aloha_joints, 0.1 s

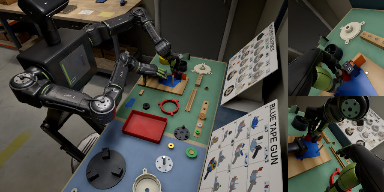R joints 79 -5 -89 101 30 -78 75, 405 216 129, 22 14 -97, 79 55 26, 96, tips 15 -12 123, 21 106 124, 4 106 125, -13 107 122, -28 104 102. L joints 97 63 -110 108 57 -95 122, 462 406 78, 0 0 -100, -27 -96 0, 16, tips 16 -31 125, 24 -64 126, 6 -60 125, -10 -42 58, -22 -41 53. Torso joints 437. Base. Camera 713 -524 799, -33 63 -70, 92 40 -7
[1.691, 1.096, -1.923, 1.886, 0.987, -1.659, 2.128, 0.17, 0.016, -0.031, 0.125, 0.024, -0.064, 0.126, 0.006, -0.060, 0.125, -0.010, -0.042, 0.058, -0.022, -0.041, 0.053, 1.385, -0.088, -1.561, 1.770, 0.522, -1.358, 1.311, 1.00, 0.015, -0.012, 0.123, 0.021, 0.106, 0.124, 0.004, 0.106, 0.125, -0.013, 0.107, 0.122, -0.028, 0.104, 0.102, 0.437, 0.000, 0.000, 0.000]

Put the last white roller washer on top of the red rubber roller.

[1.690, 1.096, -1.923, 1.886, 0.986, -1.657, 2.129, 0.33, 0.016, -0.024, 0.124, 0.024, -0.070, 0.125, 0.006, -0.072, 0.125, -0.010, -0.042, 0.061, -0.021, -0.040, 0.056, 1.385, -0.088, -1.561, 1.770, 0.522, -1.357, 1.310, 1.00, 0.015, -0.012, 0.123, 0.021, 0.106, 0.124, 0.004, 0.106, 0.125, -0.013, 0.107, 0.122, -0.028, 0.104, 0.102, 0.437, 0.000, 0.000, 0.000]
